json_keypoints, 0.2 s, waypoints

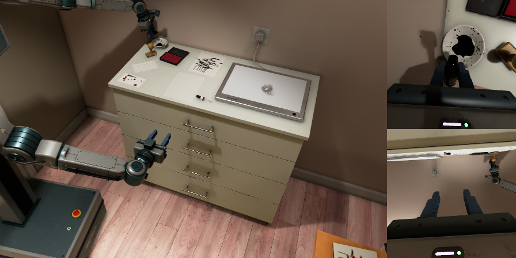R 701 83 968, 17 98 -8, -98 17 -3, 46. L 434 878 928, 24 29 -93, -9 -94 -32, 24. Camera 968 -726 1865, -12 69 -71, 98 19 2
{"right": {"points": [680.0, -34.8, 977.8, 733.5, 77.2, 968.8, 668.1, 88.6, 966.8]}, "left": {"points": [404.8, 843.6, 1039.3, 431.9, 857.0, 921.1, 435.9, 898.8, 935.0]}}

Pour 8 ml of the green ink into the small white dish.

{"right": {"points": [679.0, -34.8, 978.1, 733.4, 76.8, 968.9, 668.1, 88.7, 966.7]}, "left": {"points": [405.5, 843.7, 1039.6, 432.9, 868.5, 925.0, 434.7, 887.4, 931.3]}}
